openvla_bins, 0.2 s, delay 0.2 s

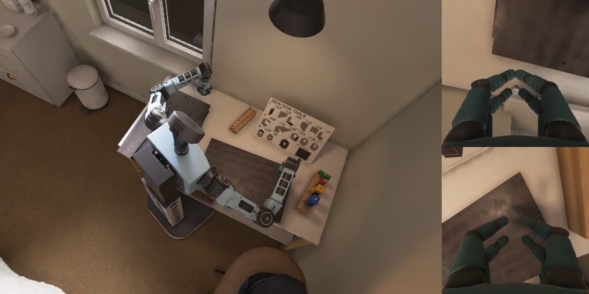R 376 157 1688, 6 30 95, 63 73 -27, 21, tips 19 -19 131, 19 19 131, -19 19 131, -19 -20 131. L -110 -364 1900, -9 42 90, -97 -23 1, 0, tips 19 6 130, 19 -7 131, -19 -13 132, -19 13 132. Base. Camera 2448, 8 -40 -91

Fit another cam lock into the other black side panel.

128 128 128 128 128 128 48 128 128 128 128 128 128 128 128 128 128 128 128 114 131 121 124 139 153 0 128 128 128 128 128 128 128 128 128 128 128 128 128 128 128
